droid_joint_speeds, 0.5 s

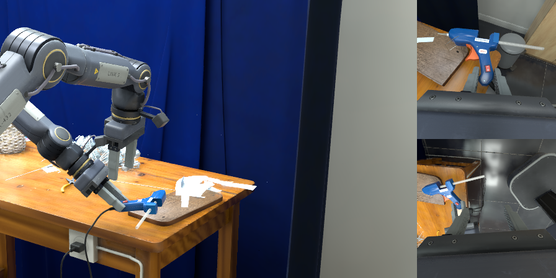R joints -47 68 -5 50 -1 73 81, 466 227 215, -7 14 -99, -59 -80 -7, 68. L joints 80 51 50 113 -8 1 -78, 486 362 77, 70 -30 -65, -42 -91 -3, 28. Torso joints 512. Camera 245 -1265 717, 26 93 -27, 96 -26 3

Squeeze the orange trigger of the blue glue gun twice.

[0.00, -0.01, 0.00, 0.01, 0.00, 0.00, 0.00, 0.38, -0.56, -0.13, -0.54, -0.32, 0.44, -0.22, 0.39, 1.00, 0.000]
